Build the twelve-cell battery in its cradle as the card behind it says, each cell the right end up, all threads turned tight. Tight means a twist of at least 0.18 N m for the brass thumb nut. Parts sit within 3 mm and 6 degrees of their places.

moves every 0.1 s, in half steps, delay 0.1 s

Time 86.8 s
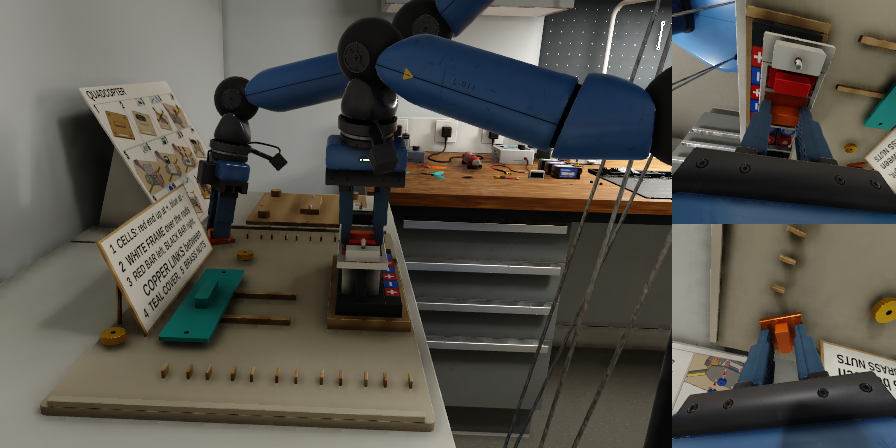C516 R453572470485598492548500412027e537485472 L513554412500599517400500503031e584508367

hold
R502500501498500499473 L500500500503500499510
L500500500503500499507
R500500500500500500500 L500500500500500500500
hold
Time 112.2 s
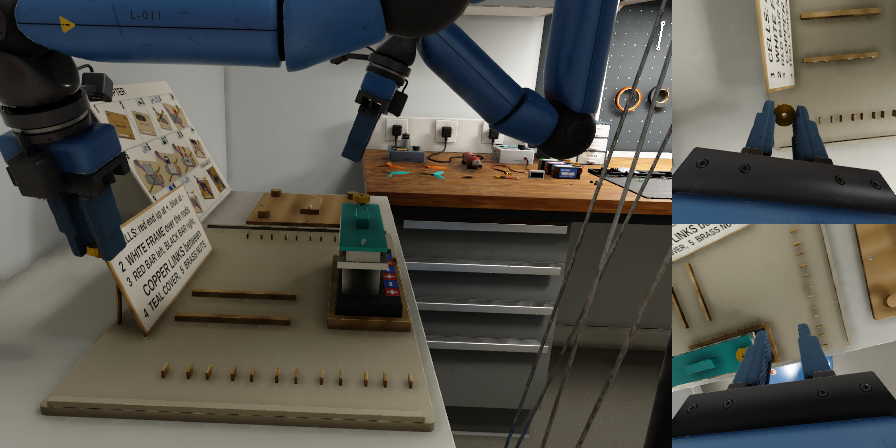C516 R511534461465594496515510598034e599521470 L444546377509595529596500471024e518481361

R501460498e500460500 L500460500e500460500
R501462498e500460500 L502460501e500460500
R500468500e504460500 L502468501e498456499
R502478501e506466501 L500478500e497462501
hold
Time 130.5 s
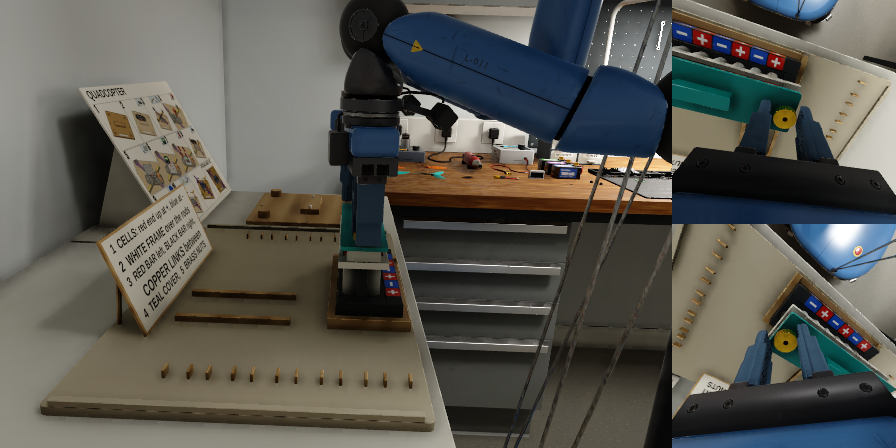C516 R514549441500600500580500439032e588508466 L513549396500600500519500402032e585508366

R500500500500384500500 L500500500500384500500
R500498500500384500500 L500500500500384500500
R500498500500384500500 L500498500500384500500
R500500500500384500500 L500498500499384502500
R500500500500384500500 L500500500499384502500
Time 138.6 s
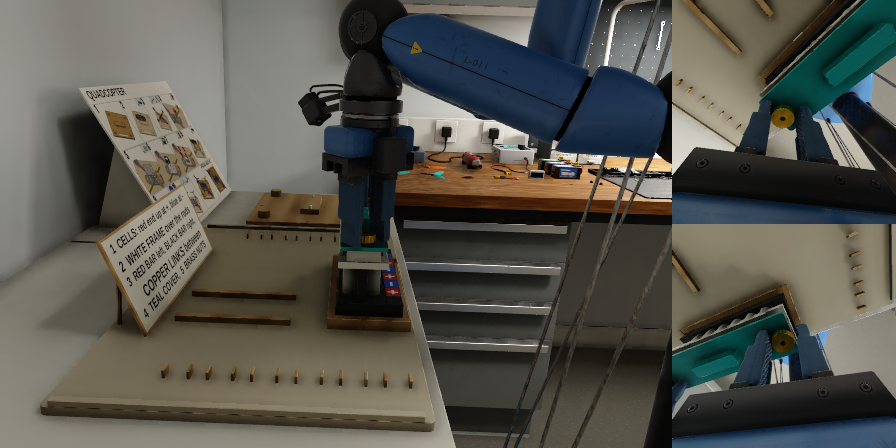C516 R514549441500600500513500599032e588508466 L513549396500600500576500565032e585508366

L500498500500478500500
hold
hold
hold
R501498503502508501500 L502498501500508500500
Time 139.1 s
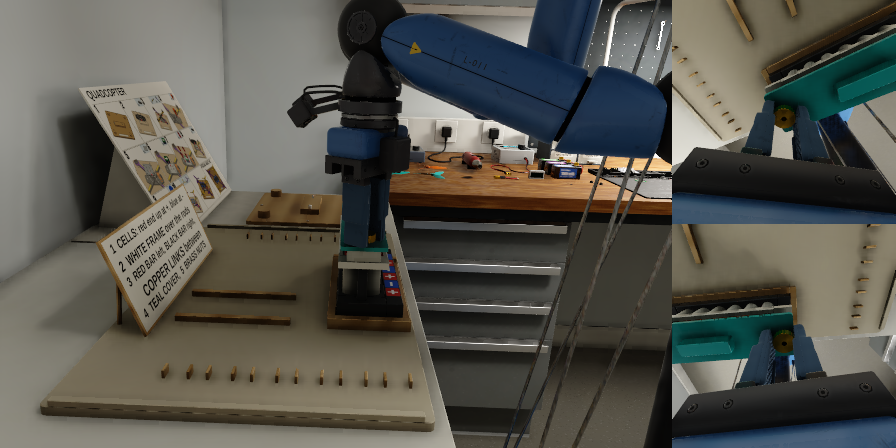C516 R514549441500600500493500600024e587508466 L513549396500600500561500579025e585508366

R501500503502548501492 L502498501500548500490
R501500503500594500500 L502498501500594500500
R501500503500614500500 L502498501500612500500
R501500503502616501500 L502498501500616500500
R501500503502616501500 L502498501500616500500
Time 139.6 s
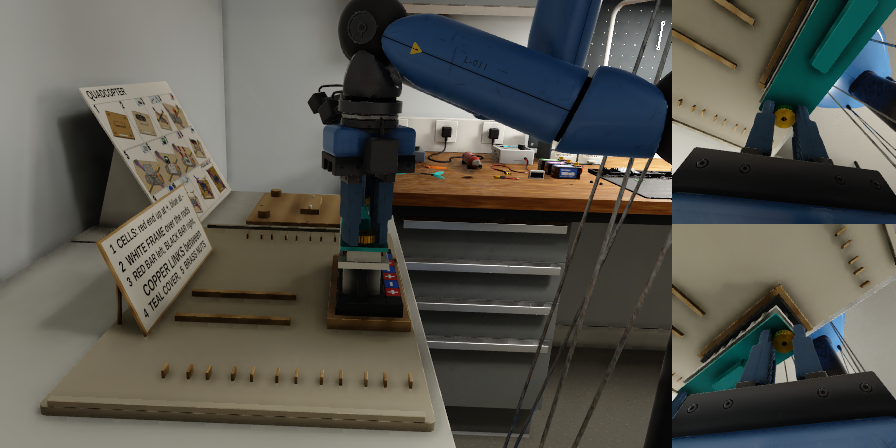C516 R514549441500600500559500581024e588508466 L513549396500600500598500521025e585508366

R502500501500616500500 L502498501500616500500
R500500500500616500500 L502498501500616500500
R500500500500616500500 L502498501500616500500
R500500500500616500500 L502498501501616498500
R499500502500616500500 L502498501501616498500
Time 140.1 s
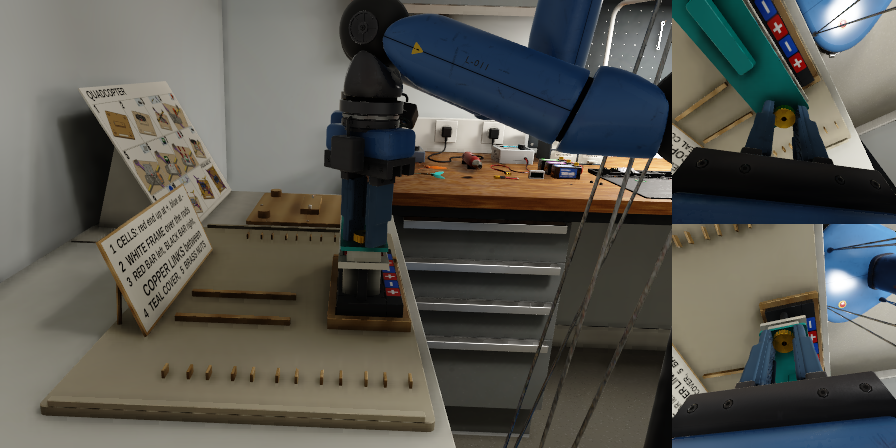C516 R514549441500600500596500473024e588508466 L513549396500600500554500416025e585508366

R497500501502618501500 L502500501500618500500
R497500501502618501500 L502500501500616500500
R497500501500616500500 L502500501500616500500
R496500503500616500500 L502500501498616499500
R496500503502616501500 L502500501498616499500
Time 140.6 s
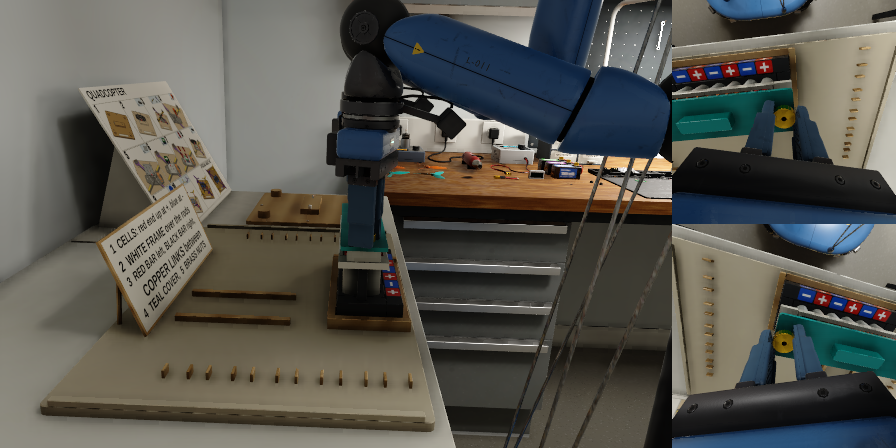C516 R514549441501600500529500404024e588508466 L513549396499600500458500409025e585508366

R496500503501616503500 L502500501498616499500
R496500503501616503500 L502500501498616499500
R495500504502616501500 L502500501498616499500
R495500504502616501500 L502500501498616499500
R497500505502616501500 L502500501500616500500
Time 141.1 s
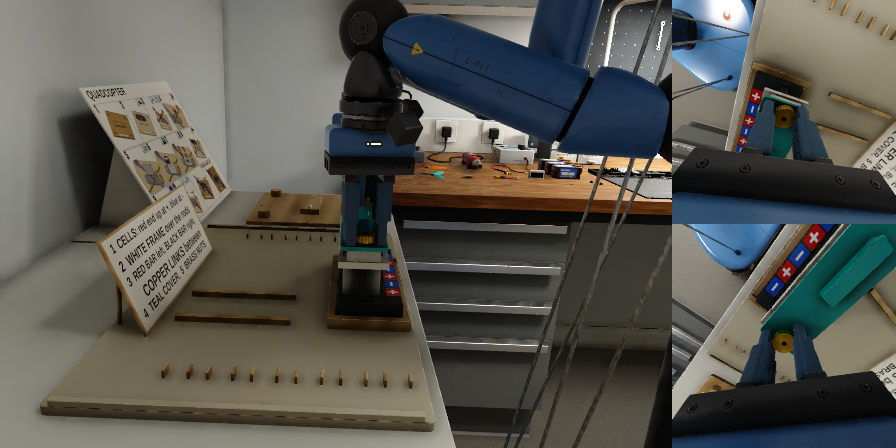C516 R514549440501600500428500431024e588508466 L513549396500600500400500497025e585508366

R497500505502618501500 L502500501500616500500
R497500505502618501500 L502500501498616499500
R499500506502616501500 L502500501498616499500
R499500506502616501500 L502500501500616500500
R499500506503618499500 L502500501500618500500
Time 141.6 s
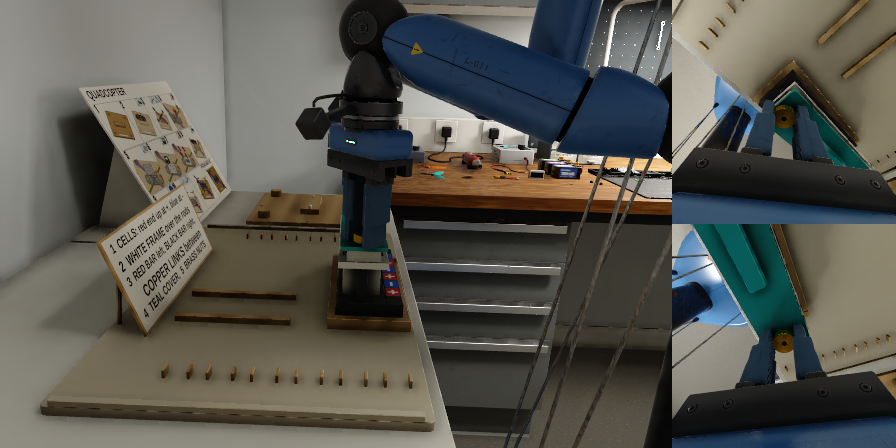C516 R514549440500600499410500544024e588508466 L513549396500600500462500593025e585508366

R499500506503608499510 L502500501500608500510
R500500504502566501508 L502500501500566500507
R502500505502524501500 L502500501500524500500
hold
hold
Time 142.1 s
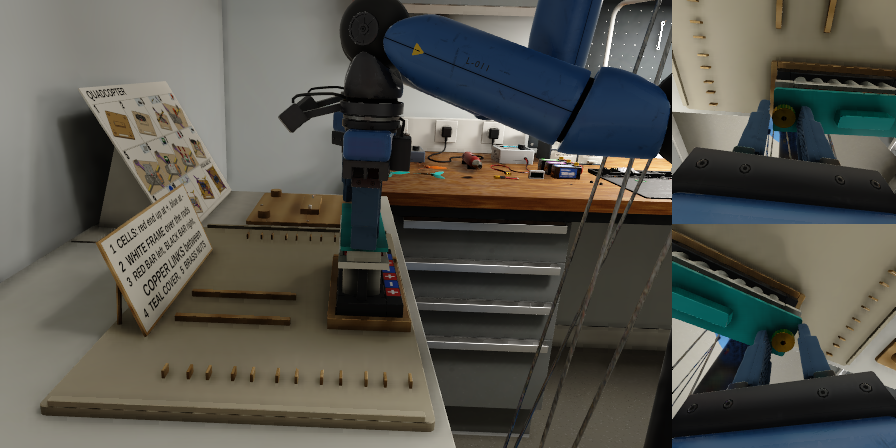C516 R514549441500600500445500583033e588508466 L513550396500600500514500599032e585508366

hold
hold
hold
hold
hold
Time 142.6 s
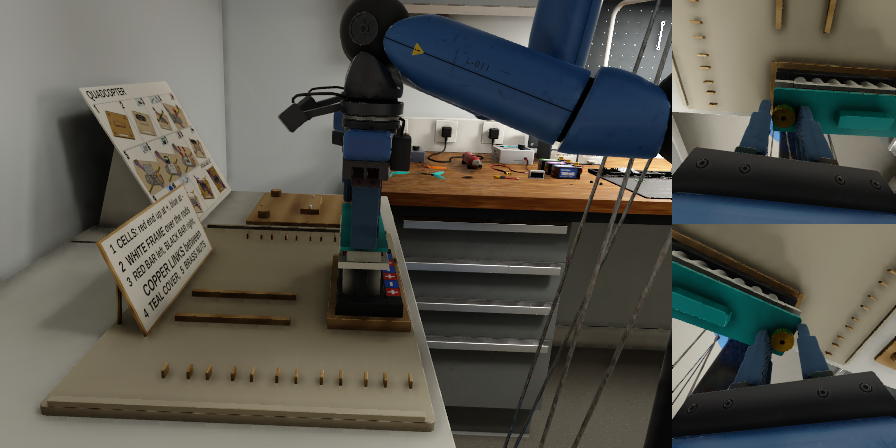C516 R514549441500600501444499583032e588508466 L513549396500600500514500599032e585508366

hold
R500500500500452500500 L502498501498452499500
R500500500498404499500 L502498501500404500500
R500500500498390499500 L500500500500388500500
R500498500500388500500 L500500500500388500500
R500498500500386500500 L500500500500388500500
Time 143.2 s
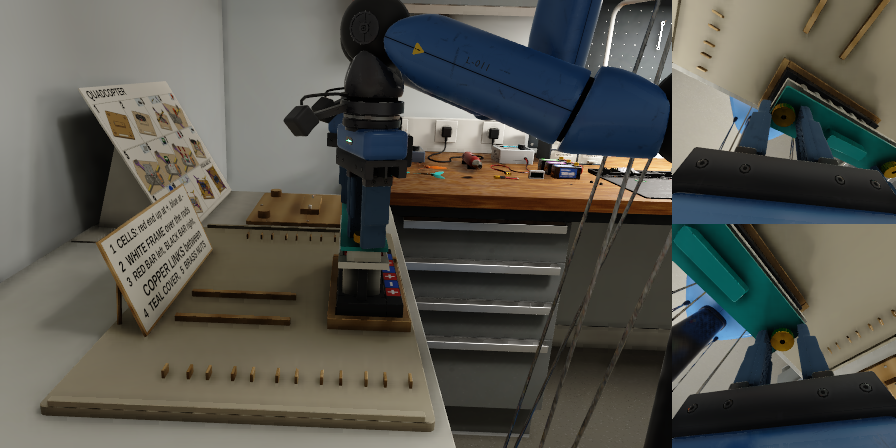C516 R514549441500600500408500540032e588508466 L513549396500600500458500591032e585508366

R500498500500386500500 L500500500500386500500
R500500500500388500500 L500500500500386500500
R500500500500388500500 L500498500500388500500
R500500500500388500500 L500498500500388500500
R500498500500386500500 L500498500500386500500
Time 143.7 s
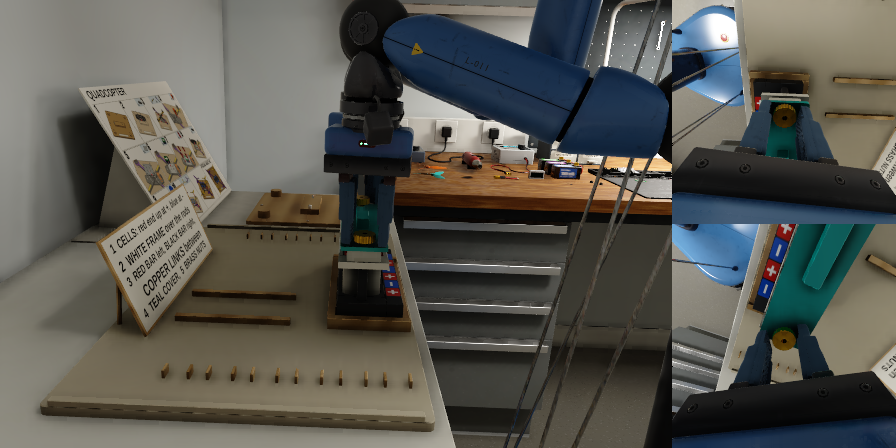C516 R514549441500600500428500430032e588508466 L513549396500600500400500496032e585508366

R500498500500386500500 L500500500500388500500
R500500500500388500500 L500500500500388500500
R500500500500388500500 L502500501500388500500
R500500500500388500500 L502498501500386500500
R500498500500388500500 L500498500500386500500
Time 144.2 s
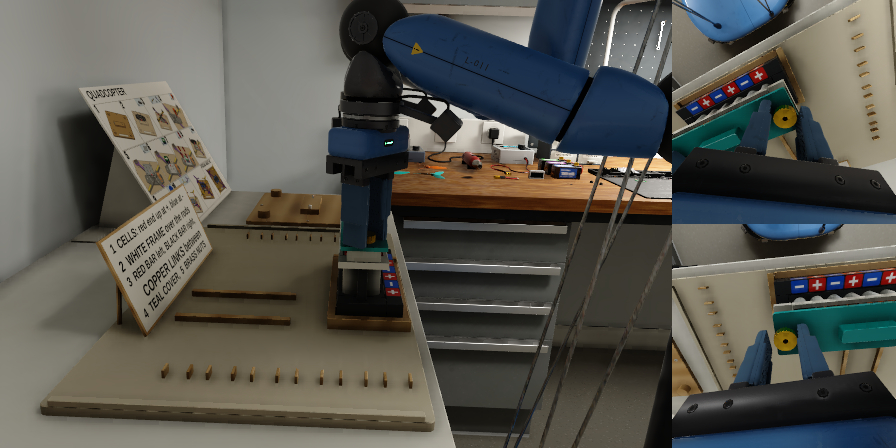C516 R514549441500600500517500402032e588508466 L513549396500600500447500415032e585508366

R501498498500386500500 L500500500500388500500
R501500498500386500500 L500500500500388500500
R500500500500396500485 L500500500500394500486
R500500500500436500500 L500500500500434500500
R500498500500478500500
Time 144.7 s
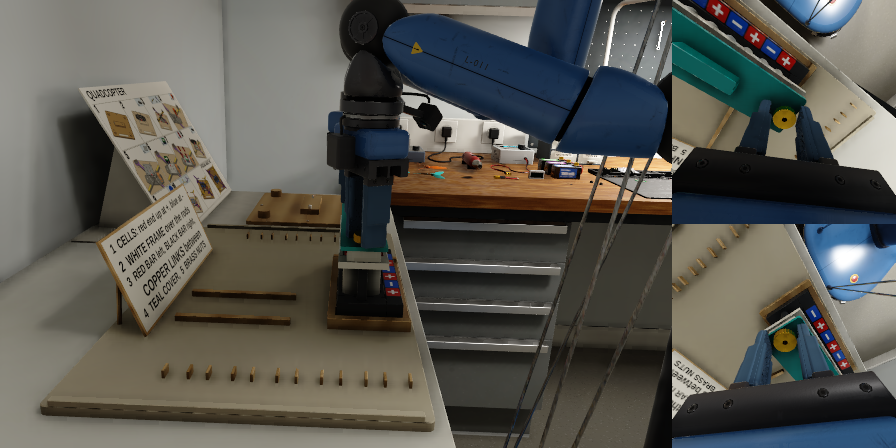C516 R514549441500600500594500466032e588508466 L513549396500600500548500412032e585508366

hold
L500498500500500500500
hold
R499498502500508500500 L500498500500508500500
R499498502500548500490 L500498500500548500500
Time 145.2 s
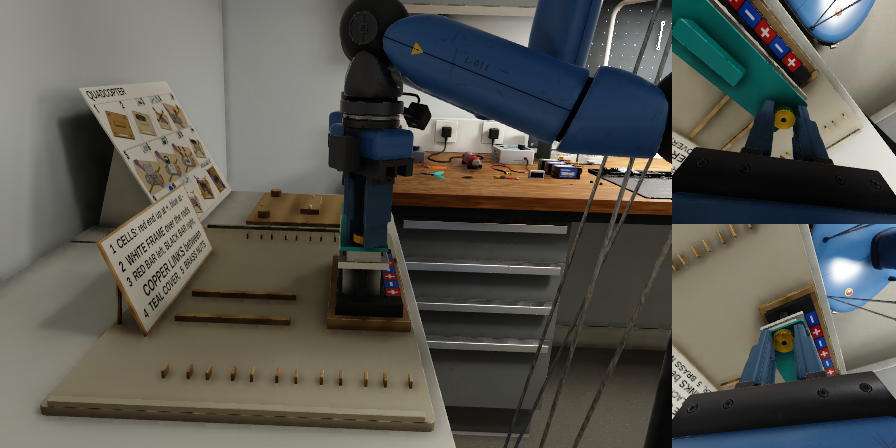C516 R514549441500600500597500476025e588508466 L513549396500600500556500417025e585508366

R499498502500592500500 L500498500500592500490
R499500502500612500500 L500498500500610500500
R499500502500616500500 L499498502500612500500
R499500502500614500500 L499498502500614500500
R497500501500616500500 L501498503501614498500
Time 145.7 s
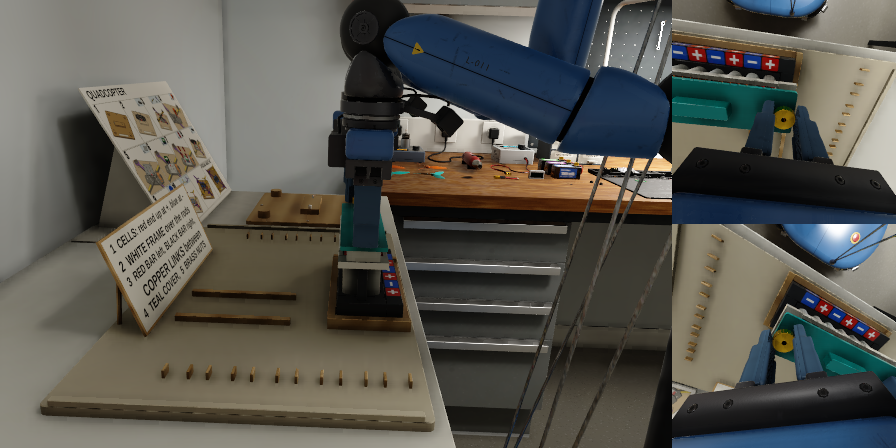C516 R514549441500600500551500414025e588508466 L513549396500600500481500402025e585508366

R497500501500616500500 L501498503501614498500
R498500504500616500500 L500500504500614500500
R498500504500616500500 L502500505500614500500
R498500504500616500500 L502500505501614498500
R498500504500616500500 L502500505501614498500
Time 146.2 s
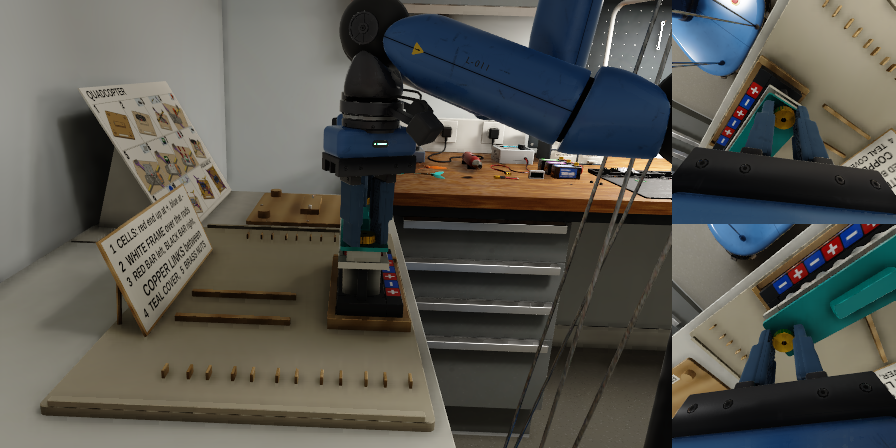C516 R514549441500600500448500414025e588508466 L513549395500600500404500471025e585508366

R498500504500616500500 L502500505501616498500
R498500504500616500500 L503500506501616498500
R499500502500616500500 L503500504500616500500
R499500502501616498500 L502500501500616500500
R499500502501608498500 L500500500500608500500
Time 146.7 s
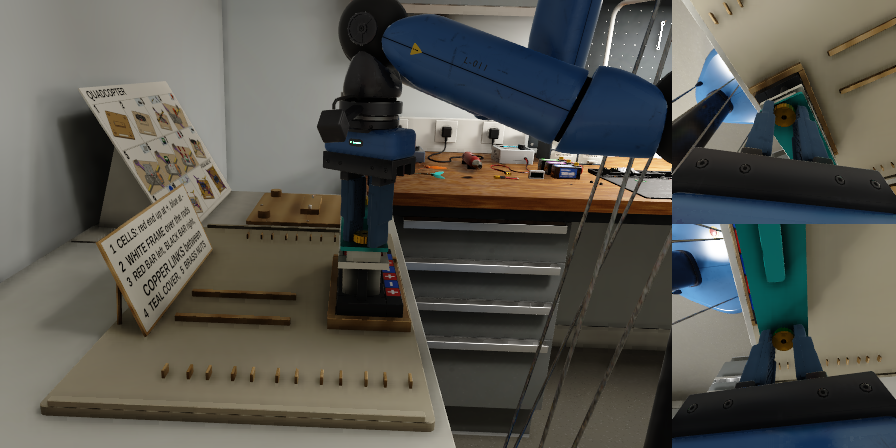C516 R514549441500600499401500516024e588508466 L513549396500600500437500578024e585508366

R497500501500568500500 L500500500500568500500
R497500501502526501500 L499500502500526500500
hold
hold
R497500501499544502500 L497500501500544500500
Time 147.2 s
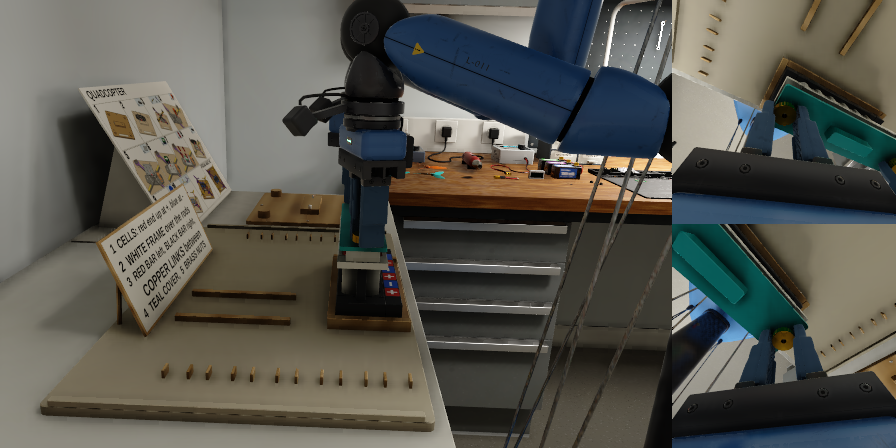C516 R514549441501600500416500554025e588508466 L514549396500600500474500597025e585508366

R497500501499580502500 L497500501500580500500
R497500501500558500500 L499500502500558500500
R497500501500524500500
L499500502501506498500
hold
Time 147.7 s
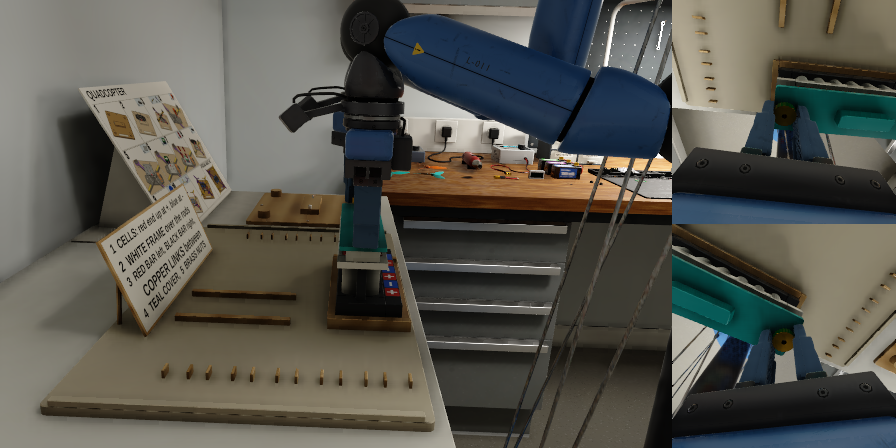C516 R514549441500600500443500582025e588508466 L513549396500600499512501599025e585508366

hold
R498500504500500500519 L498500504500502500519
hold
hold
hold
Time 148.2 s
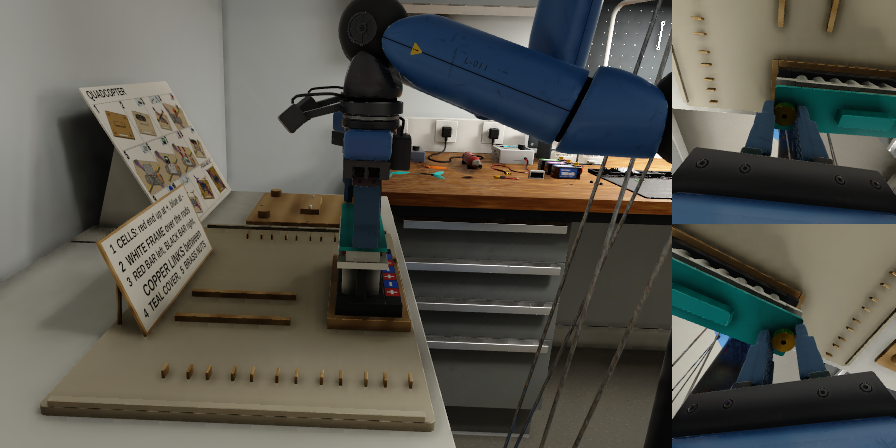C516 R514549441500600500443500582036e588508466 L513549396501600500513500599029e585508366

hold
hold
R501496498 L501496498
R503486499501500503500 L502486496503498504500
R501474503498498508500 L500474496502496508500
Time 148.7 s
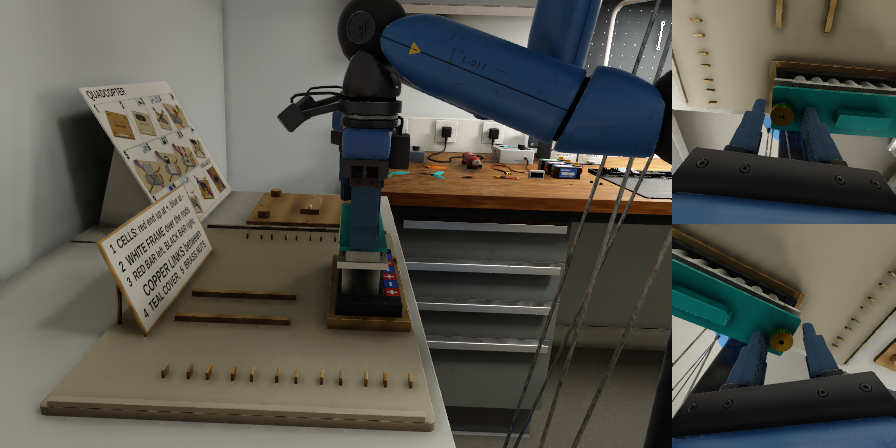C516 R514548441499600500443500582044e588508466 L513548396500600500512500599044e585508366

R501456514496490512500 L499454486505490512500
R500442530498480517500 L496440473506482514500
R500448547501468519500 L493448453507468517500
R499466565504458518500 L489466435508456515500
R496484575510450515500 L487482423507450513500
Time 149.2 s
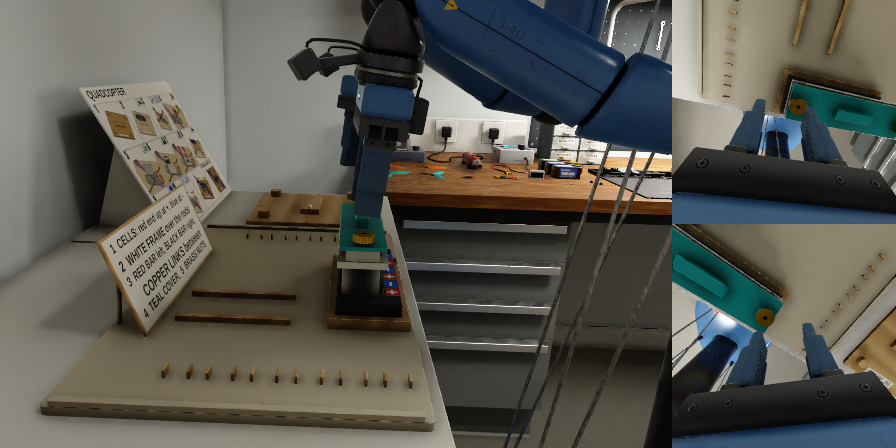C516 R514537449486599497429492570044e593508468 L512537388487599504494495600044e589508363

R495496577514450512500 L486496420505448512500
R497500566513458509500 L487502434502456508500
R497500548511468508500 L491500452501468507500
R498500529508482506500 L496500473500482504500
R500500513505492503500 L499500488501492503500
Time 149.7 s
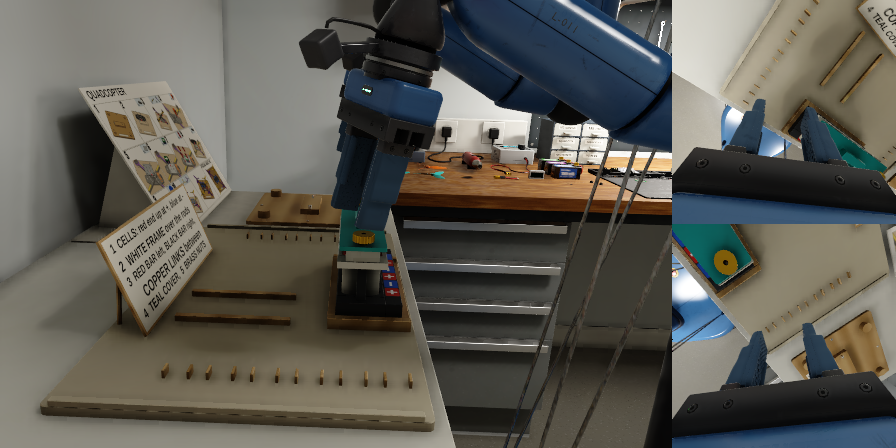C516 R513535466477597500410478537044e600508470 L509535371477597501457489589044e596508362

L499500497
hold
hold
hold
hold
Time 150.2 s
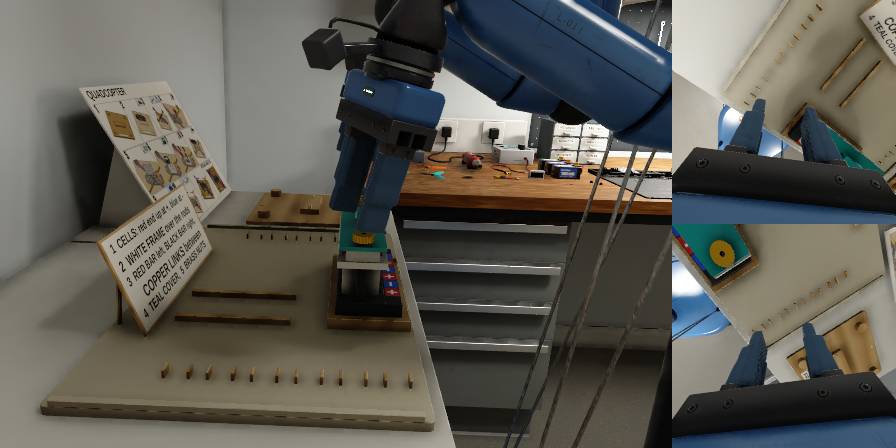C516 R513535467476597501409477535044e601508470 L509535370476597501455488589044e596508362

hold
hold
hold
hold
hold
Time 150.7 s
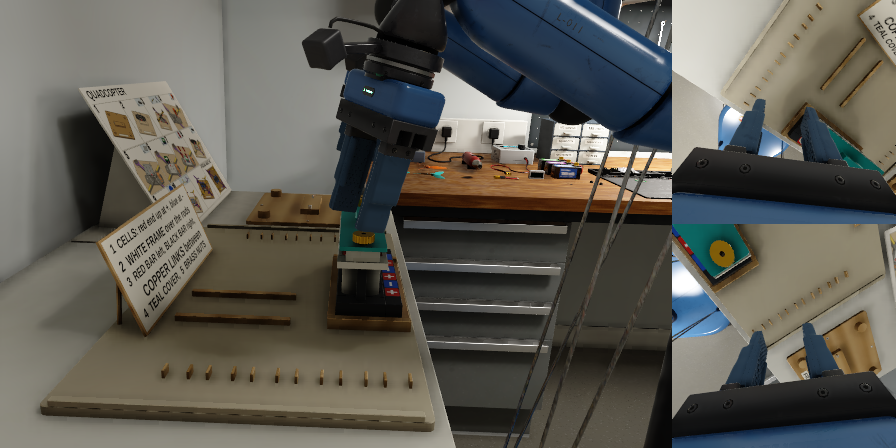C516 R513535467476597501409477535044e601508470 L509535370476597501455488589044e596508362

hold
hold
hold
hold
hold
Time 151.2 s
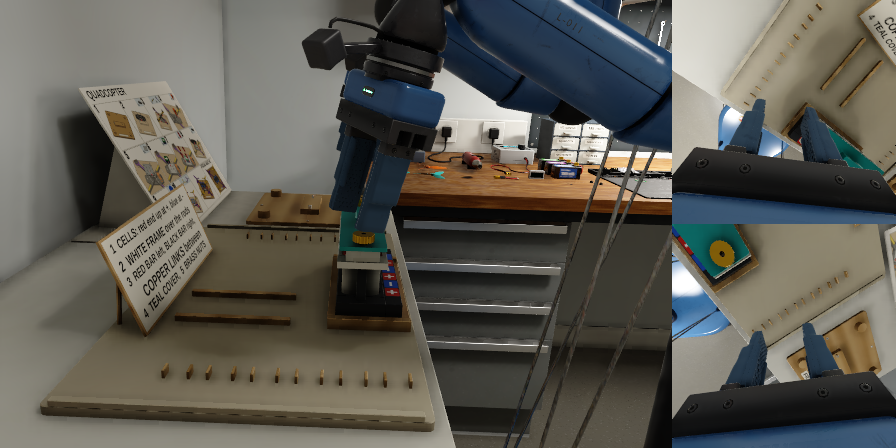C516 R513535467476597501409477535044e601508470 L509535370476597501455488589044e596508362

done
